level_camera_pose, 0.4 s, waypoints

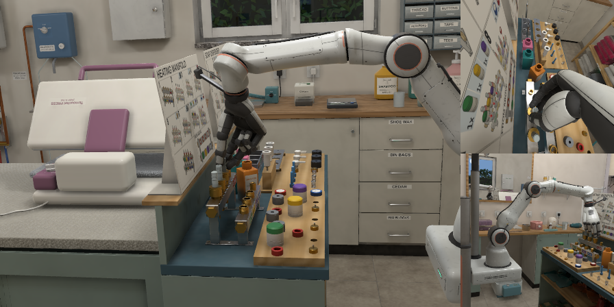R -37 396 1461, -39 91 -12, 57 34 75, 9, tips 20 49 177, 33 78 177, 9 82 178, -14 61 79, -31 60 72. Base. Camera 1435, -1 25 97, 100 5 0
R491599615461591488557534575009t500500500i500500500m500500500r500500500l500500500 B500500500

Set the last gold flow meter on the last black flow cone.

R490600614462592512590534527000t503514496i499498499m500493498l501499500
